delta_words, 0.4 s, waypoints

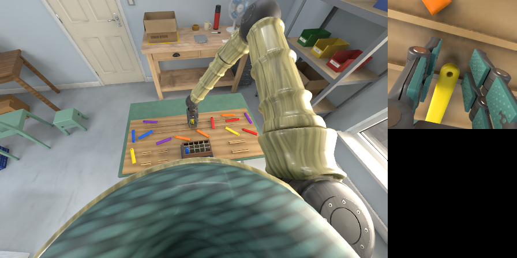R -10 811 589, 0 100 0, -99 0 -10, 36. Base. Head -15 57. Camera 849, 0 83 55, 100 0 0

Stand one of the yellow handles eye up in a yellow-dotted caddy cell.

R down 2 tipaway 0 close 20 B500500500
